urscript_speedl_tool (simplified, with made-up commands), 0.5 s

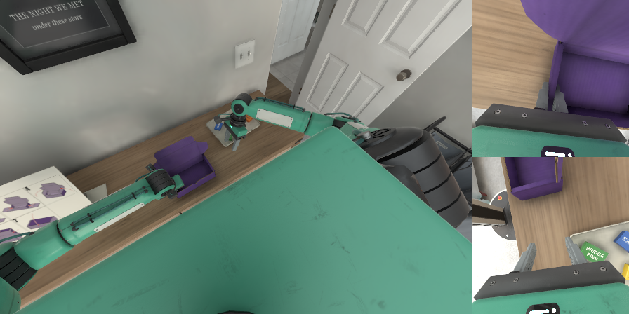R -25 679 450, -24 94 -25, -54 8 84, 58. L -275 741 244, -13 97 20, 83 0 55, 9. Base. Camera 767, 0 87 49, 100 0 0

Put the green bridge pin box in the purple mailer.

right: speedl(in_tool([-0.040, 0.071, -0.009, 0.21, 0.04, -0.69]), a=5)
right: rq_move(120)
left: speedl(in_tool([0.000, 0.000, 0.000, 0.00, 0.00, 0.00]), a=5)
left: rq_move(255)
set_base([0.000, 0.000, 0.000])
